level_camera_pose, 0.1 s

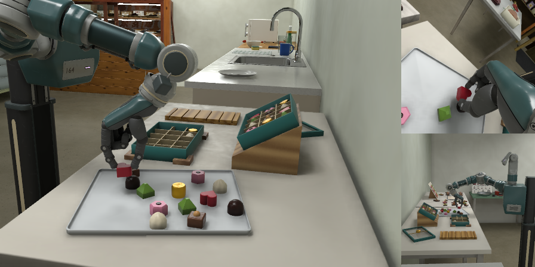R -144 282 731, 0 100 -1, -100 0 2, 14, tips 15 26 124, 15 66 126, 7 43 69, -10 41 61, -22 40 55. Base. Camera 352, 1 29 96, 100 -3 0
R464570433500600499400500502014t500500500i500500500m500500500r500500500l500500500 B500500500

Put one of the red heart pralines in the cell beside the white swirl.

R468568443500600499402500519000t500505499i500495499
